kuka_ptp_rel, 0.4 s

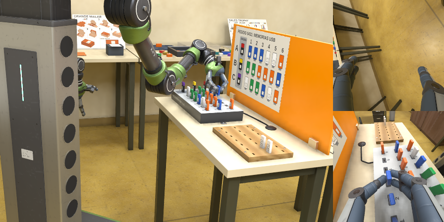R joints 7 33 78 120 104 6, 534 -440 852, -68 -39 -62, -55 83 9, 5, tips 0 -11 145, 12 11 146, -12 11 146. L joints 0 -9 119 0 -104 0, 510 221 700, 72 0 -69, -69 0 -72, 126, tips 0 75 145, 12 -74 147, -12 -74 147. Torso joints 458. Base. Camera -1029 -807 1263, 89 34 -31, 38 -93 5

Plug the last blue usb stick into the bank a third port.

R: PTP_REL {A1 0.44, A2 -0.87, A3 -0.43, A4 0.83, A5 -0.82, A6 1.85}
R: GRIP(0.0)
R: SET_thumb({thumb_x 0.0, thumb_y 16.7, thumb_z -11.2})
R: SET_index({index_x 0.0, index_y -14.9, index_z -7.5})
R: SET_middle({middle_x 0.0, middle_y -14.4, middle_z -8.1})
